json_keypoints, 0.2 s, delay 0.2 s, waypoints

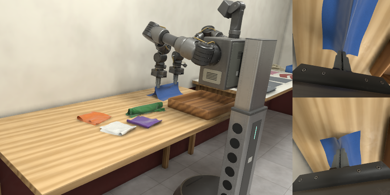R 562 -127 885, 0 0 -100, -100 -9 0, 2. L 544 82 885, 0 0 -100, -100 -9 0, 2. Base. Camera -769 1437 1346, 70 -66 -28, -67 -74 7
{"right": {"points": [561.6, -126.9, 1004.9, 573.0, -126.1, 885.0, 551.2, -128.0, 884.9]}, "left": {"points": [543.4, 81.8, 1004.5, 533.0, 81.1, 884.5, 554.8, 83.0, 884.6]}, "base": [0.0, 0.0, 0.000]}

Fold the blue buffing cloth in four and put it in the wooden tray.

{"right": {"points": [567.9, -126.0, 1028.6, 577.7, -125.7, 908.6, 557.8, -127.5, 908.6]}, "left": {"points": [550.5, 82.9, 1028.9, 539.8, 81.8, 909.0, 560.6, 83.6, 908.9]}, "base": [0.3, 0.0, 0.000]}
